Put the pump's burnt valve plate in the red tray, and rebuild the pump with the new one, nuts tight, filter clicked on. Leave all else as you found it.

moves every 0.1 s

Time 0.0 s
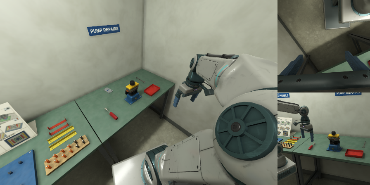C540 R562594343499600501407500464110e536520261 E480541

hold
B504500504
B515500515
B530501531
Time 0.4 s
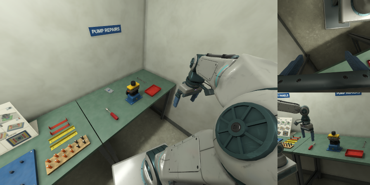C540 R562594344499600501407500464110e536521260 E480541

B545502547
R498501503 B556503557
B562503562
B563504563
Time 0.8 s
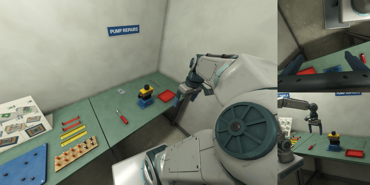C540 R562594343499600501407500464110e537520257 E480541

B560504561
B554503554
R500499499 B543502540
B529501527
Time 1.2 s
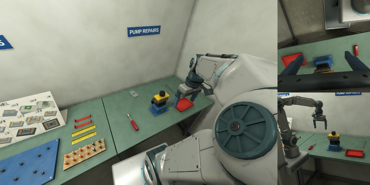C540 R562594343500600500407500464110e537520259 E480541

B513500513
R502499497
hold
hold
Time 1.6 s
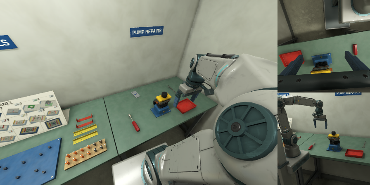C540 R562594343499600501407500464110e536521261 E480541

hold
hold
hold
hold
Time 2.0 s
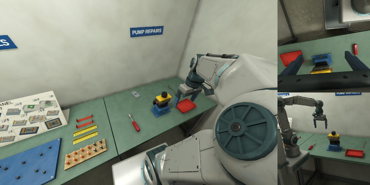C540 R562594343499600501407500464110e536521261 E480541

hold
R498493508500508500500
R496488518500517499470
R493490533499531499500
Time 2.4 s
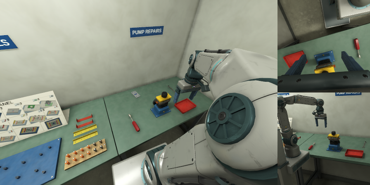C540 R561591348500600501402500479081e534520264 E480541

R491496544499542500500
R490501552500549500500
R489504554501549500500
R489507555501540500500
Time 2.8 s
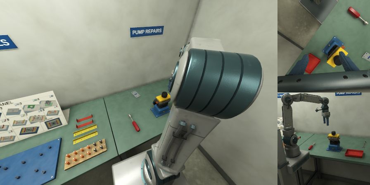C540 R557591368500600500410500543080e527519285 E480541

R489511556501528500500
R489518556500514499500
R489525552
R491534543501500500500
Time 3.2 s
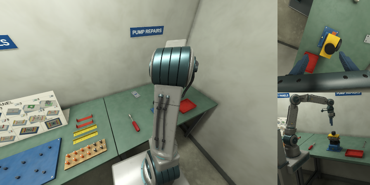C540 R552599390500600499419501559080e520524308 E480541

R494541531
R497539517
R499531507
R500517501
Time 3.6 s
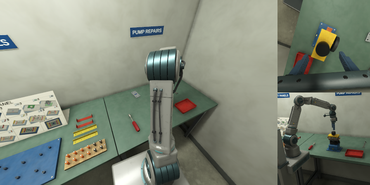C540 R551613397500600500419500559080e518528319 E480541

R500507500
R500501500500500500500
hold
hold
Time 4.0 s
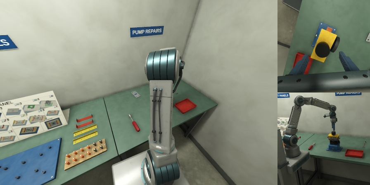C540 R551614397500600500419500559080e518529320 E480541

R501508498
R501517497
R500525498
R499526499
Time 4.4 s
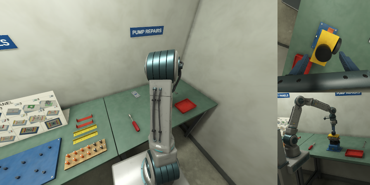C540 R551621396500600500419500559080e518529322 E480541

R499522500
R500515500
R501508500
hold
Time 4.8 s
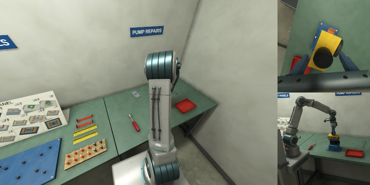C540 R551627396500600500419500559080e518531324 E480541

hold
hold
R500500500500500500460
R500500500500500500460
R500500500500500500460
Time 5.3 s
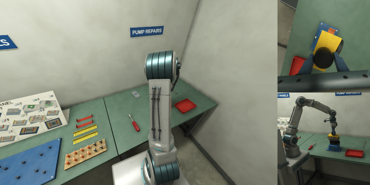C540 R551627396500600500419500559047e518531324 E480541

R499499500500500500490
R499499500500500500490
R499499500500500500490
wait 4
R499493501
R499487501
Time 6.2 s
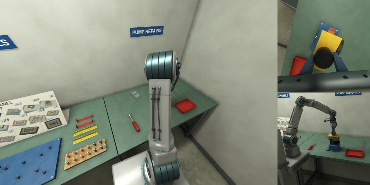C540 R551627396500600500419500559047e518531324 E480541

R499481500
R499482500
R500483500
R501483501
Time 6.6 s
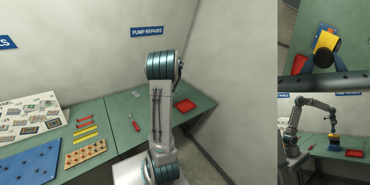C540 R551619396500600500419500559047e518529321 E480541

R499482503500501500500
R495482508500502500500
R486488521500504500500e491507512
R477496535500506500500e486515524
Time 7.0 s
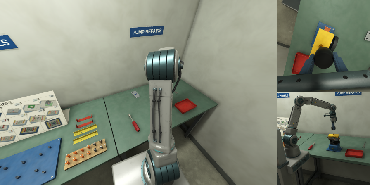C540 R548613400500600500421500561047e517530322 E480541

R470507545500508500500
R468516547500509500500
R469527544501510500500
R472536541501511500500
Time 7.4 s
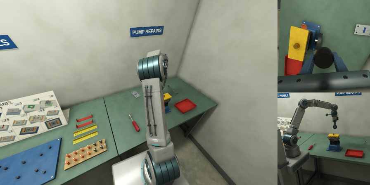C540 R536618418500600499429500570047e511540336 E480541

R476544534501512500500
R481550528501512500500
R485556521501512500500
R489559516500512500500
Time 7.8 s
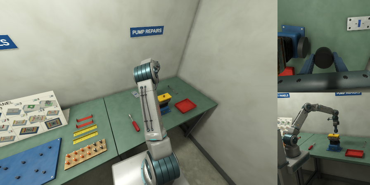C540 R527638429500600500442500581047e507553349 E480541

R493560512500511500500
R496559508501510500500
R497555504501508500500
R498548501501506500500
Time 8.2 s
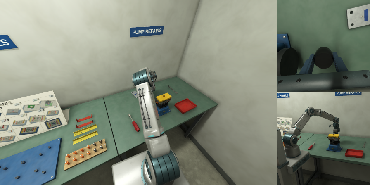C540 R525662433500600500454500589047e505565357 E480541

R499536500
R501524500500502500500
R500512500
R500504500500500500500
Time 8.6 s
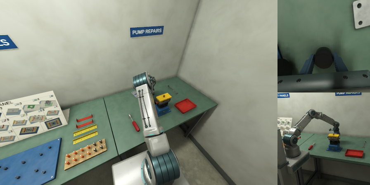C540 R524673434500600500457500590047e504571360 E480541

R499501500
hold
hold
R500501500500500500523
hold
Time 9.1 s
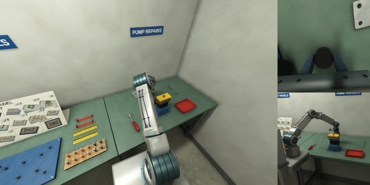C540 R524673434500600500457500590058e504571360 E480541

hold
hold
R500493500
R500481500
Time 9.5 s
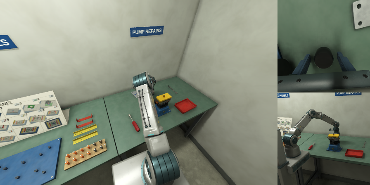C540 R524672433500600500457500590070e504571360 E480541

R501465499e497483490
R501450499e497477486
R502442497500500500506
R504439494
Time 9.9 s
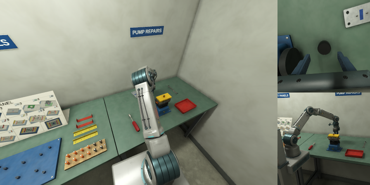C540 R525652433500600500457500590076e504562355 E480541

R509441488
R512443483
R517448476
R521453469
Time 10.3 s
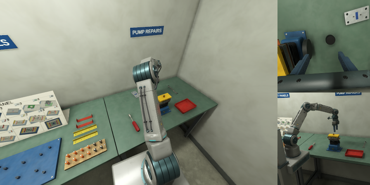C540 R531629425500600500456500590076e506549345 E480541

R526462461
R530472456
R532485453
R533495452
